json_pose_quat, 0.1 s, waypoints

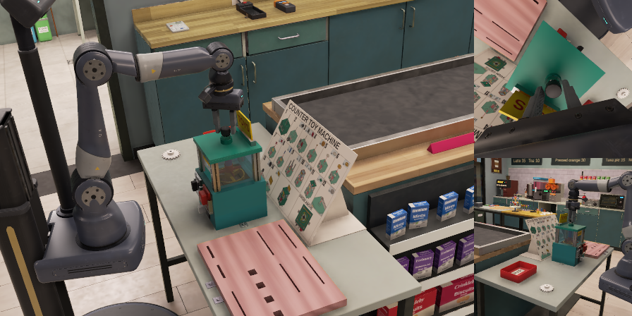R 463 73 1068, 0 0 -100, -92 39 0, 37. Base. Camera 376 -1390 1805, 7 87 -50, 99 -12 -7
{"arm": {"position": [0.463, 0.073, 1.068], "rotation": [0.001, -0.554, 0.832, 0.000], "gripper": 0.037}, "base": [0.000, 0.000, 0.000]}

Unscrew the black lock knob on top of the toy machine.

{"arm": {"position": [0.463, 0.074, 1.068], "rotation": [0.002, -0.443, 0.896, -0.001]}, "base": [0.000, 0.000, 0.001]}
